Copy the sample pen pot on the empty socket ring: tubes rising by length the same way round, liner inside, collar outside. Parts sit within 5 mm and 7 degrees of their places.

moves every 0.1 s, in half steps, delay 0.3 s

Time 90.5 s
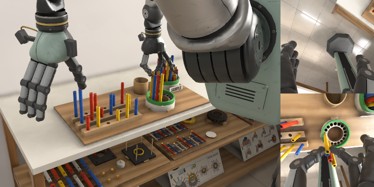C527 R520614520507600504582491557006t500487644i523579644m500511646r477580645e574507543 L459574393501600500552499586126t500576645i523426647m500426647r477426647e484473325

hold
Rt500507498m500489496
Rt500502499m500496499
Rt500499500m500501500
hold
Rt500499500
Rt500499500m500501500
Rt500497500m500503500
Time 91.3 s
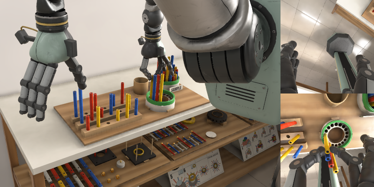C527 R520617520507600504582491557009t500486644i523579644m500513646r477580645e573508543 L459574393501600500552499586126t500576645i523426647m500426647r477426647e484473325

Rt500495500m500505500
Rt500496500i500503499m500504500r500503499
Rt500497500i500512494r500512493
R501494497t500498500i500514492m500502500r500513492
R498476496i500514492r500511493
R496458495i500513491r500511492
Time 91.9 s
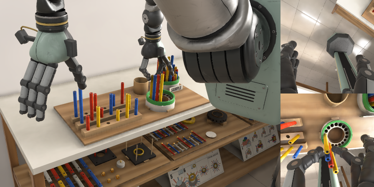C527 R520617520507600504582491557018t500482644i523580644m500517646r477582644e573509543 L459574393501600500552499586126t500576645i523426647m500426647r477426647e484473325

R487456490501504502500t500499500i500510492r500509493
R481462486500508500500
R470470480500510500500i500504497r500504496
R458476472500514500500i500503498r500503497
R443486461500520500500i500504496
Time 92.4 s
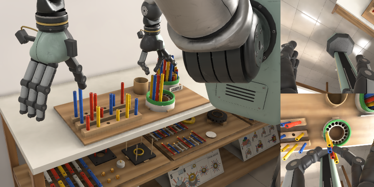C527 R518609518507600505583492555021t500480644i523599632m500519646r477599633e573505542 L459574393500600500552499586126t500576645i523426647m500426647r477426647e484473325

R427494452500526500500i500502498r500503498
R419500444498530501500i500502498e414502457
R416500441498530501500i500504497r500503497
R416500443501530502500
R415500444501530502500i500502498
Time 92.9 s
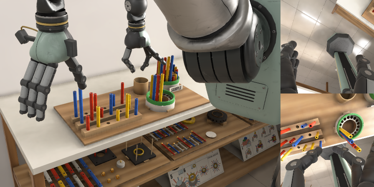C527 R502605509508600503592491538021t500480644i523600631m500519646r477600631e560503536 L459574393500600500552499586126t500576645i523426647m500426647r477426647e484473326

R417498445500530500500
R422500447498528501500
R432506454499524503500
R444512464501520502500
R461520473501516502500
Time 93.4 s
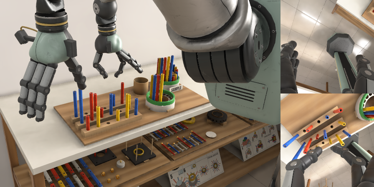C527 R478606494509600501599491510021t500480644i523603629m500519646r477603629e537506521 L459574393500600500552499586126t500576645i523426647m500426647r477426647e484473325

R473528481501510502500
R483540490501506502500
R488546492499504503500
R496540495
R502530499500500500500
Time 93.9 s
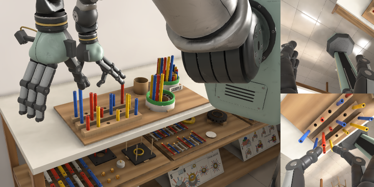C527 R465613485508600501600492495021t500480644i523603629m500519646r477603629e524514509 L459574393501600501552499586126t500576645i523426647m500426647r477426647e484473325

R503516501
hold
hold
hold
hold
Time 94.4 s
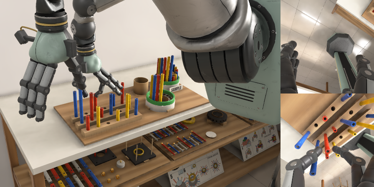C527 R464620485508600500599492494021t500480644i523603629m500519646r477603629e522519508 L459574393501600500552499586126t500576645i523426647m500426647r477426647e484473325

hold
hold
R505498502
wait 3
Rt500502500m500498500
Rt500504500m500496500
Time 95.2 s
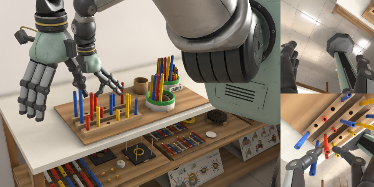C527 R464620485508600500599492494021t500480644i523603629m500519646r477603629e523519508 L459574393501600501552499586126t500576645i523426647m500426647r477426647e484473325

hold
Rt500504500m500496500
Rt500504500m500496500
Rt500504500m500496500
Rt500499500m500500501
Rt500503499i500498502m500495498r500498502
Rt500507497i500494505m500489495r500494505
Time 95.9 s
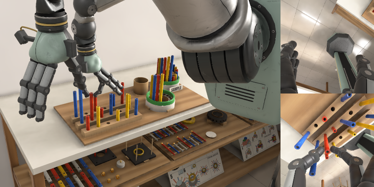C527 R464620485508600500599492494011t500485644i523603629m500513646r477603629e523519508 L459574393501600501552499586126t500576645i523426647m500426647r477426647e484473325

Rt500511496m500484493
R504486500i500494505r500494505
R504462500i500494505r500494505
R506438504i500494505r500494505
R512416508i500493505r500493505e518436497
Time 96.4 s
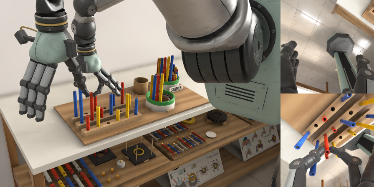C527 R464619485508600500599492494006t500487644i523597633m500511645r477597634e523518508 L459574393501600501552499586126t500576645i523426647m500426647r477426647e484473325

R525408514500498500500r500493504e529422501
R538408525r500496502e543426515
R554422538500496500500i500496502r500495503e553430524
R565438549i500496503r500494504e564440535
R574452554499496498500i500495503r500494504
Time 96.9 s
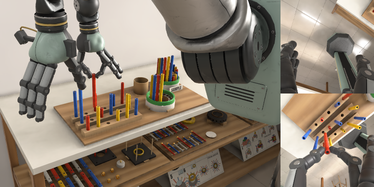C527 R468600487508600500600493494006t500487644i523589640m500511645r477588640e528505509 L459574393501600501552499586126t500576645i523426647m500426647r477426647e484473325

R580462558499494498500r500497502
R581466560500494500500i500500499r500500499
R582468559500496500500i500500499r500502499
R582468559501496497500i500499501r500501499
R582470559501494497500i500495502r500498501e579484530
